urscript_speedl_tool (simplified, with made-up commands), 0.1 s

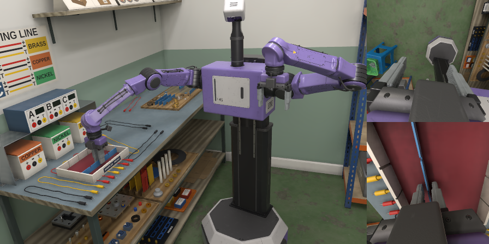R -456 683 1299, 0 100 0, -91 0 41, 20. L 318 412 1138, 0 100 0, -82 0 57, 94. Base. Camera 714, -3 37 93, 100 8 0

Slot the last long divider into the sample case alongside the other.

right: speedl(in_tool([0.002, 0.000, -0.087, 0.00, 0.00, 0.00]), a=5)
right: rq_move(199)
left: speedl(in_tool([0.000, 0.000, 0.000, 0.00, 0.00, 0.00]), a=5)
left: rq_move(0)
set_base([0.000, 0.000, 0.00])
